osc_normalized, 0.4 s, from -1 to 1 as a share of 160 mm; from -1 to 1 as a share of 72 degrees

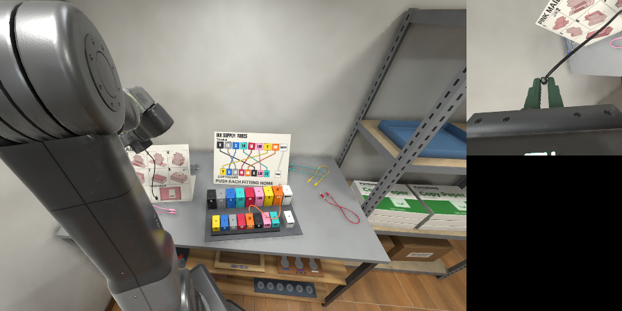R 560 -59 425, 70 48 -53, -47 -25 -85, 11. Base. Head -38 39. Camera -101 -53 791, 62 -48 -62, -61 -79 0

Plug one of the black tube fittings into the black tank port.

[-0.027, -0.104, 0.680, -0.257, -0.165, 0.085, 1.00, 0.000, 0.000, 0.000, 0.000, 0.000]
